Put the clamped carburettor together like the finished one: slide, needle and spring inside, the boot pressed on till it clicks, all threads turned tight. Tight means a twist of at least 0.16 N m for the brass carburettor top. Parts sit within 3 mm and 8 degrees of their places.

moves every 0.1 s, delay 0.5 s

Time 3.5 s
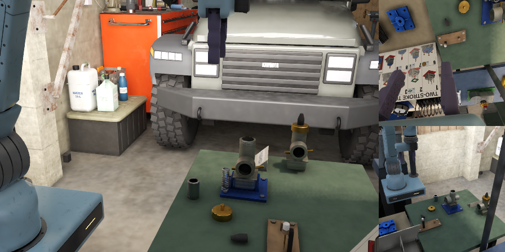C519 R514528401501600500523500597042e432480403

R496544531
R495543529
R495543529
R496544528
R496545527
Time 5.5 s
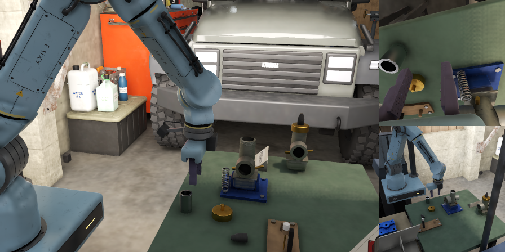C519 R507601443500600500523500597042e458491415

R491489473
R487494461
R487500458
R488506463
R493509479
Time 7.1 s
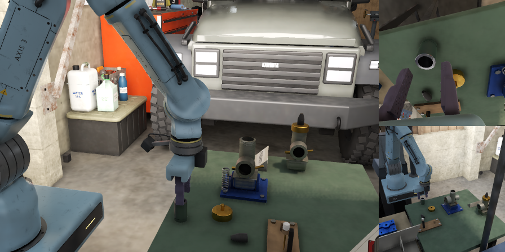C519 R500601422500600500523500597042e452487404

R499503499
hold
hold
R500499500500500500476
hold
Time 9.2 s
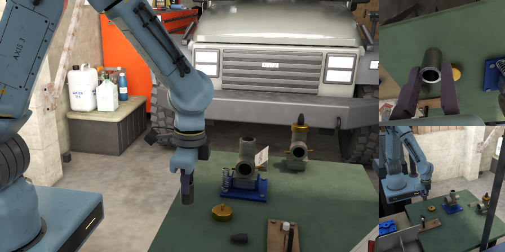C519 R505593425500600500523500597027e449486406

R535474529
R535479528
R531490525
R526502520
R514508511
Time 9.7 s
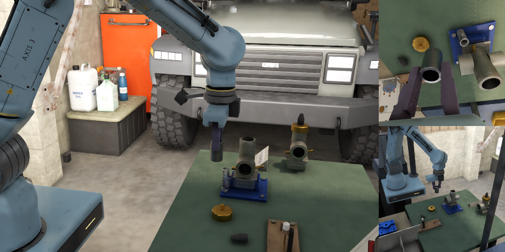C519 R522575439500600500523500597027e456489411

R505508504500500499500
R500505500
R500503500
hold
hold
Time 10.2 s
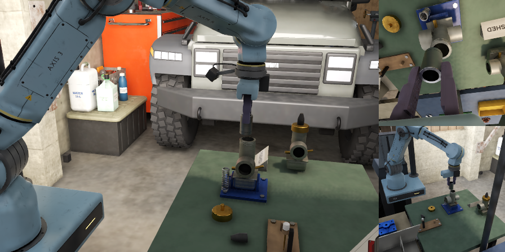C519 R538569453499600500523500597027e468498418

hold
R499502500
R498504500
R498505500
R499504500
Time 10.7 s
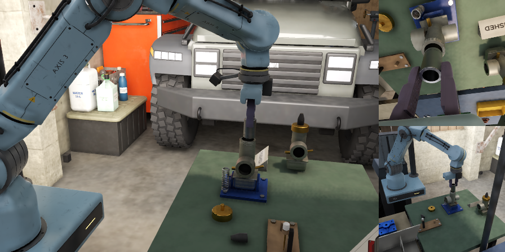C519 R538571453500600500523500597027e468498418

R500503500
hold
hold
hold
R500506500
R500512500
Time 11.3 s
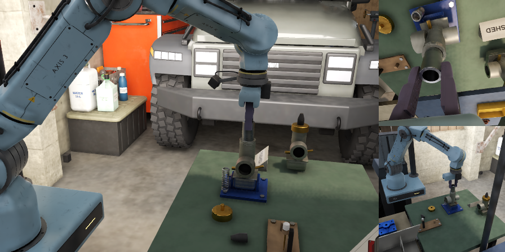C519 R537573453500600500523500597027e468498418

R500514500
R500513500
R500510500
R500507500e503503497
hold
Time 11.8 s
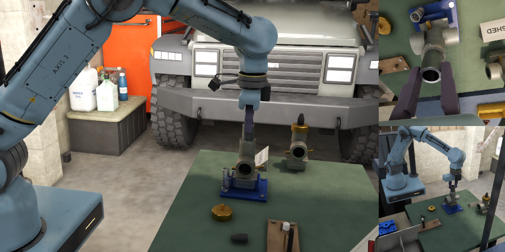C519 R538576453500600500523500597027e469499418

R500502500
hold
hold
R500501500500500500510
R500501500500500500508
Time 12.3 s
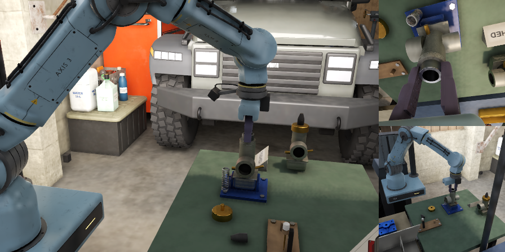C519 R538580453500600500523500597027e470500418

hold
hold
hold
hold
hold
R500495496
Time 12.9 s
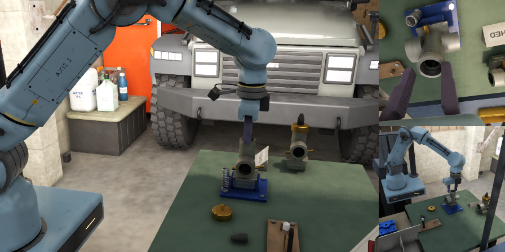C519 R538580453501600500523500597035e470500417

R501490489500500501489
R504489474
R506494459500500500500
R507499450
R507503449
R507506450
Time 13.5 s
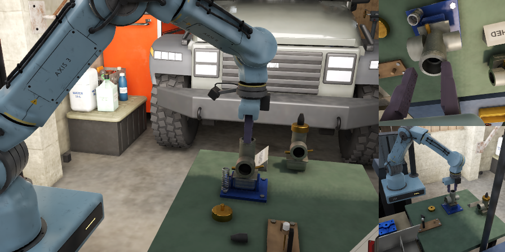C519 R538578451500600500523500597031e469499416

R507508449
R507510448
R507512449
R507513450
R507515452
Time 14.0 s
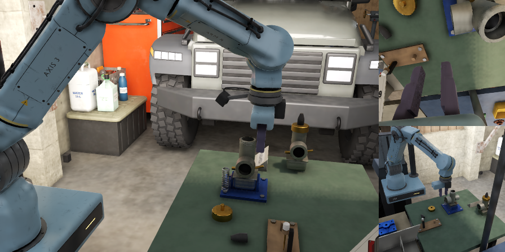C519 R542578426500600500523500597024e468498405

R506518460e507511477
R504521469
R502517483
R501511495
R500505500
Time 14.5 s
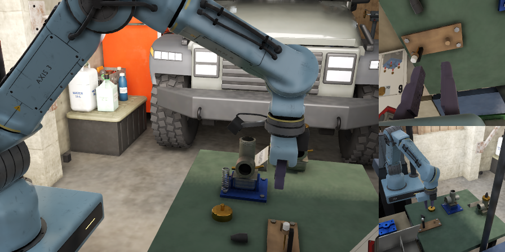C519 R546585398500600500523500597024e471502393

hold
R500501500
hold
hold
hold
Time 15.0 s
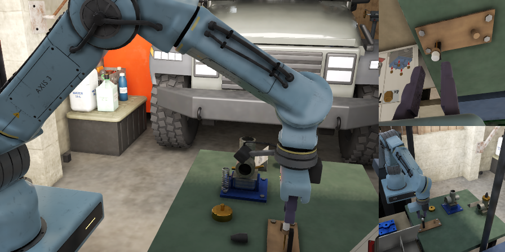C519 R547592390500600500523500597024e474506387

R499505500
R498509500
R498511499
R499510499
R499506499
R499502499
hold
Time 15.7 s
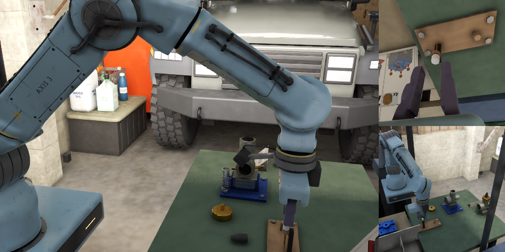C519 R546595390500600500523500597024e474507387

hold
R500500500500500500482
hold
hold
hold
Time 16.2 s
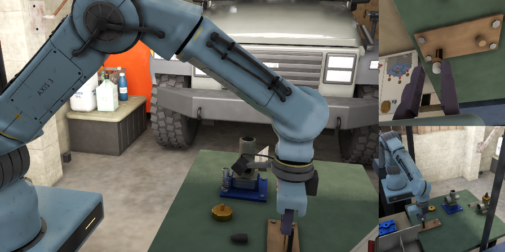C519 R546597389500600500523500597024e475507386

hold
hold
hold
hold
R501491500
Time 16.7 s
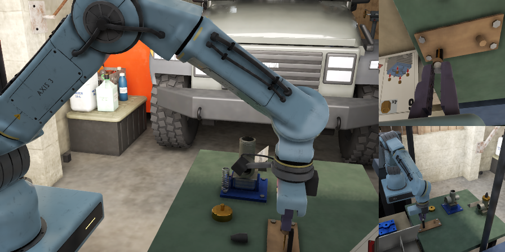C519 R546597389500600500523500597010e475507386

R501481500
R500469501
R499462504
R497461517
R496465533
R495472544
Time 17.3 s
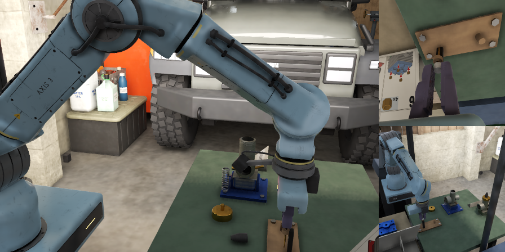C519 R546593389500600500523500597010e473506387

R494478547
R493480550
R493482551
R493484551
R493486551
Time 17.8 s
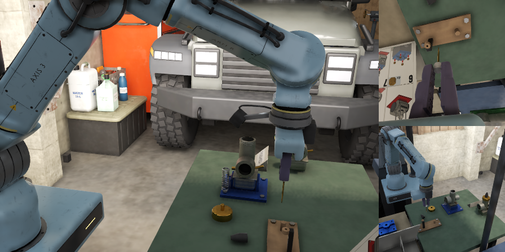C519 R545575399500600500523500597010e468500392

R493488551e500499518
R493490550
R494496546
R495502539
R497508522
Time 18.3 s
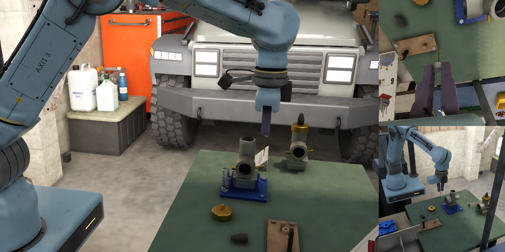C519 R540565430500600500523500597010e464495407

R499509507
R500506499
R500503499
hold
hold
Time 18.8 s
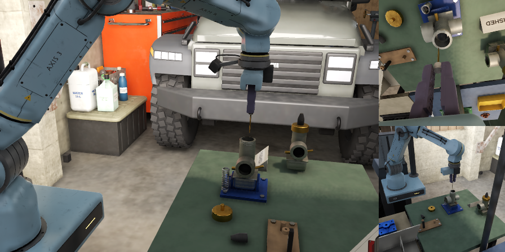C519 R537563451500600500523500597010e465496415

hold
R500508501
R500517501
R500525501
R499529500
R499524500
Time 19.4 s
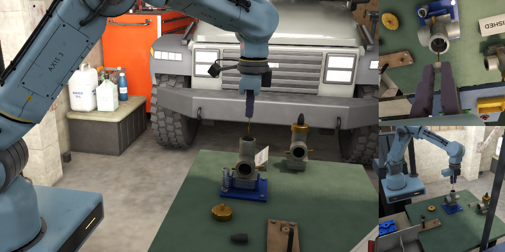C519 R537565451500600500523500597010e466496416

R500515500
R500508500
hold
R500501500
hold
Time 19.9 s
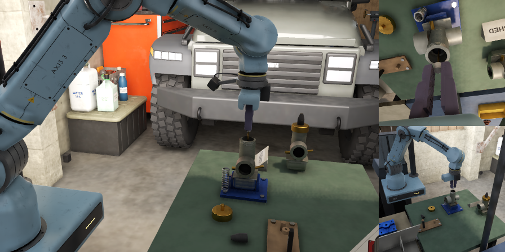C519 R537577452500600500523500597010e469499416

hold
R500500500500500500510
R500500500500500500509
hold
hold
hold
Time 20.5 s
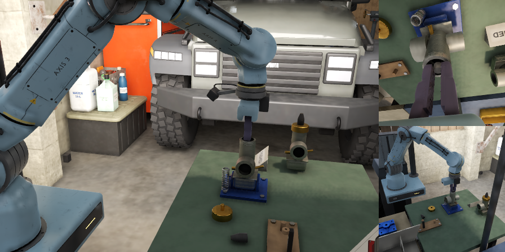C519 R537580452500600500523500597010e470499416

hold
R498494500500497500513
R496489499500491500500
R493489499500480500500
R491493499500467501500
R489495498500457502500
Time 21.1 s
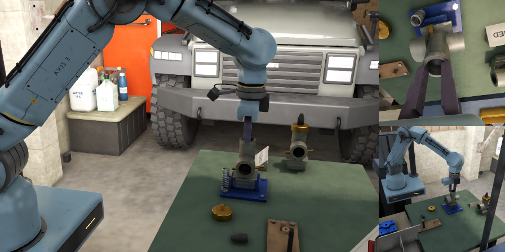C519 R537580452500600500523500597019e470499416

R488496497500452502500
R487496496500449502500
R487497495499448502500e497498486
R488499494499448501500e497498486
R489500493499448501500e495497487
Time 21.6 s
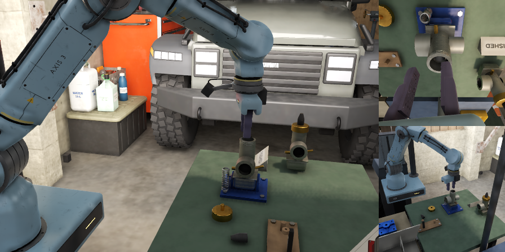C519 R533576451499600500485500599032e467497413

R490500493498448500500e495497488
R492501493498449500500
R494503493499449500500
R495504493499449499500
R497505494499449499500
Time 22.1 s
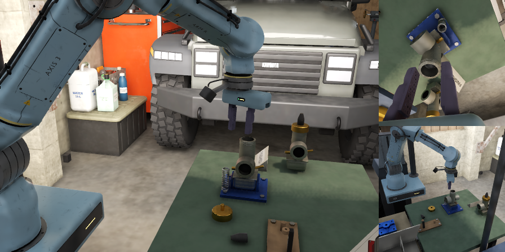C519 R527575448498600496410500543032e465495406

R498506495499449499500
R500508495499448498500
R501510496499449498500
R502515498499458499500e509510482
R502521499500467499500
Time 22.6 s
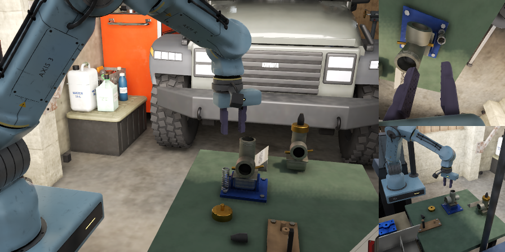C519 R523576445505600493413500450032e463494399

R501527500500481499500
R500530500
R501524501
R500514500501500500500
R499506500
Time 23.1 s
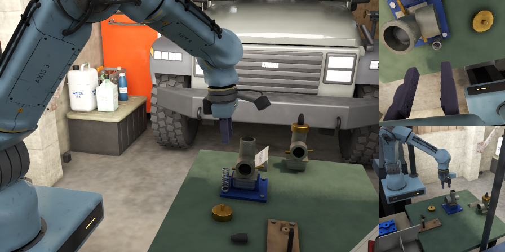C519 R523582443511599498484500401032e466498390

R500502499
hold
hold
R501505501
R502511501
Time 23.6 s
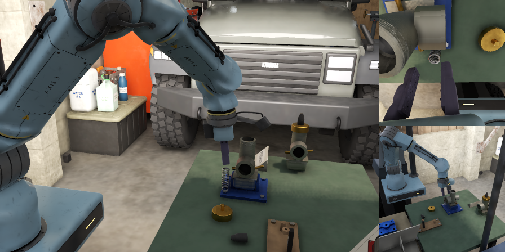C519 R523594443512599500495500400032e471502389

R502513501
R501510501
R500506501
R500502501
R500500501
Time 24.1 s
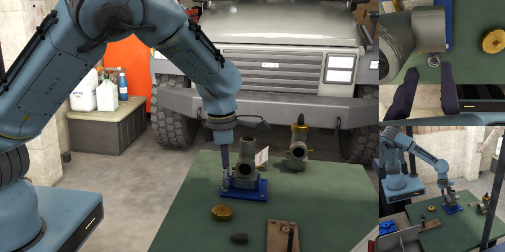C519 R524597443512599499495500400032e472504390

R500500501500500500477
hold
hold
hold
hold
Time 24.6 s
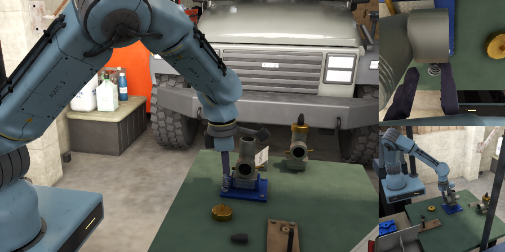C519 R524599443512599500495500400032e474505390

hold
hold
hold
R499493499
R498485499
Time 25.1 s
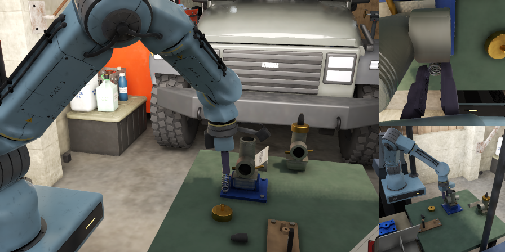C519 R524600443512599500495500400017e474505390

R498474499
R499465500
R499457500e481485498
R500453500e480485499
R502452500e482486502
R505455502e487490505
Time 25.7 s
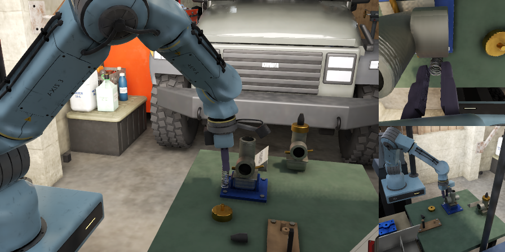C519 R524596443512599499495500400017e472503390

R517463505
R527475509
R529493510
R524507508499500500500
R515510504
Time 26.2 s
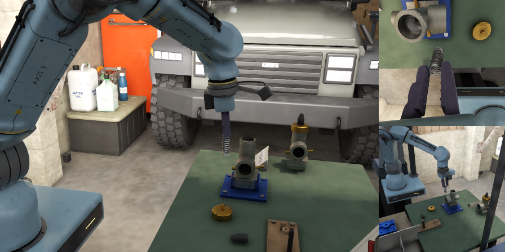C519 R524571443512599500495500400017e460494390

R505508501
R500505499
R500503500
hold
hold
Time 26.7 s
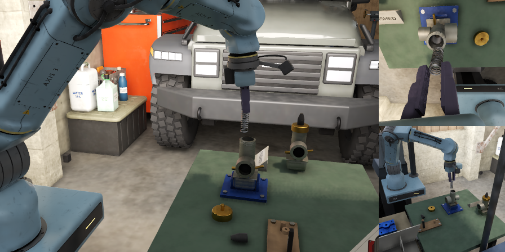C519 R536564448512599499495500400017e469500396

hold
R500505500
R499511501501500500500
R499515500
R500514500
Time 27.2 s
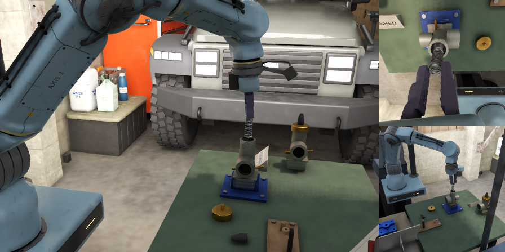C519 R537566448512599499495500400017e470500396

R500511500
R500507500
hold
R500501500
hold
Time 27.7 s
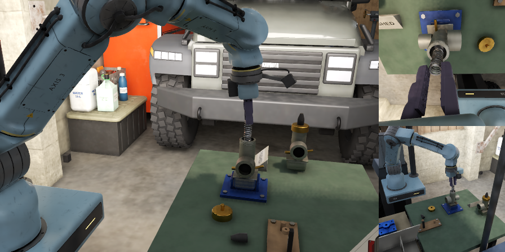C519 R537571448512599500495500400017e471501395

hold
hold
R500505500
R500510500
R500513500
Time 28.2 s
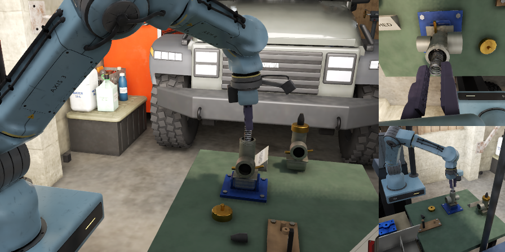C519 R537574448512599500495500400017e472502395

R500512500
R500509500
R500505500
R500502500
R500501500
hold
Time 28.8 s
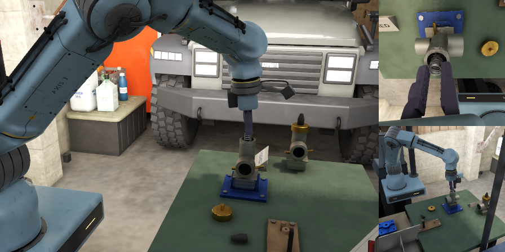C519 R537578448512599500495500400017e473504394

hold
hold
R500500500500500500510
R500500500500500500508
hold
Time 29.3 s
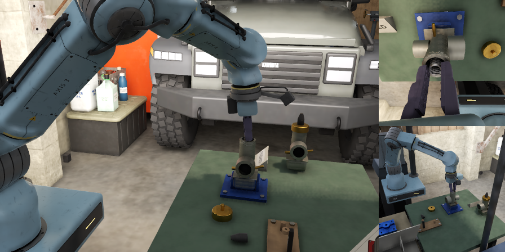C519 R537580448512599500495500400017e474504394

hold
hold
hold
hold
hold
hold
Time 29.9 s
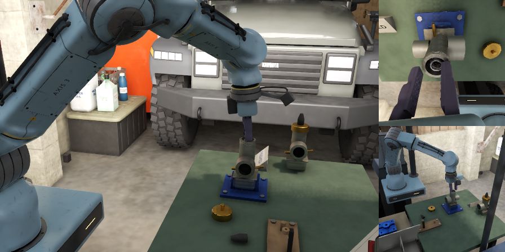C519 R537580448512599500495500400027e474505394

hold
R499493498
R497486494500500500533
R491486480500499501500e486491485
R484491466500498502500e480490475
R480501457500497503500
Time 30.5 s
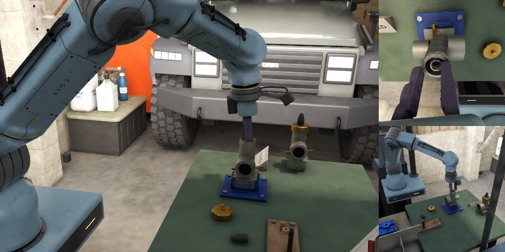C519 R537580448512599500495500400025e474505394

R479511457500496504500
R481521458500496504500
R483529461500496504500
R485536467500496504500
R488541474500496504500
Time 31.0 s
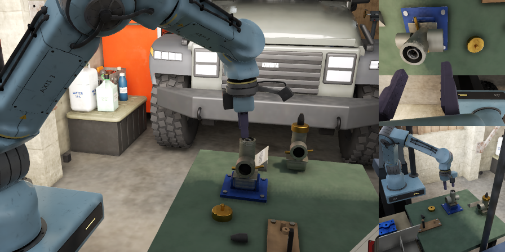C519 R531575435510600500498500400058e465500385

R492540484499497503500
R496535492499498502500
R498523498
R500512499
R500505500
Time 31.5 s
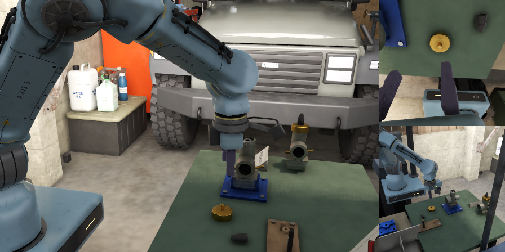C519 R522592415502600500505500400058e462503372

R500502500
R500501500
hold
hold
hold
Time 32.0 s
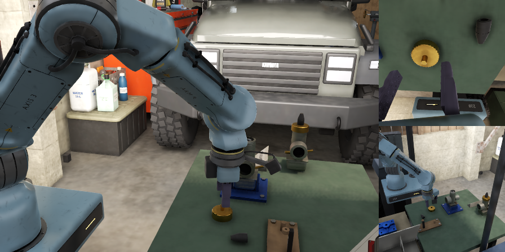C519 R521604413500600500507500400058e467508370

R500504501
R500510501e506507496
R500516501
R500520501
R500517501
R500512501
